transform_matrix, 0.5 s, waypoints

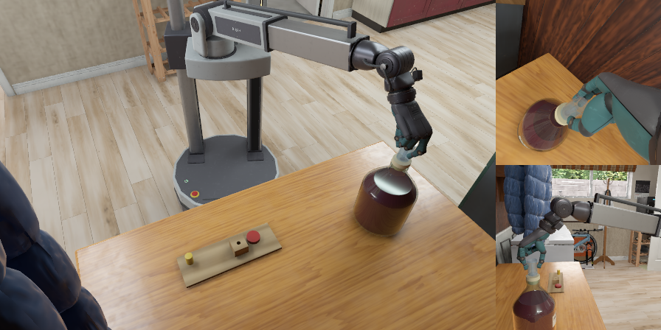R 757 511 1068, -2 0 -100, 90 43 -2, 29, tips 15 23 122, 24 68 123, 7 66 123, -7 29 64, -16 31 56. Camera 1407 59 1694, -70 3 -71, 5 100 -1
matrix: -0.434 0.901 -0.017 0.757 0.901 0.434 -0.002 0.511 0.006 -0.017 -1.000 1.068; gripper: 0.029; thumb: 0.015 0.023 0.122; index: 0.024 0.068 0.123; middle: 0.007 0.066 0.123; ring: -0.007 0.029 0.064; little: -0.016 0.031 0.056

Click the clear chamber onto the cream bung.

matrix: -0.434 0.901 -0.018 0.757 0.901 0.434 -0.002 0.511 0.006 -0.017 -1.000 1.063; gripper: 0.013; thumb: 0.016 0.040 0.117; index: 0.023 0.059 0.121; middle: 0.006 0.059 0.120; ring: -0.008 0.029 0.063; little: -0.016 0.031 0.058
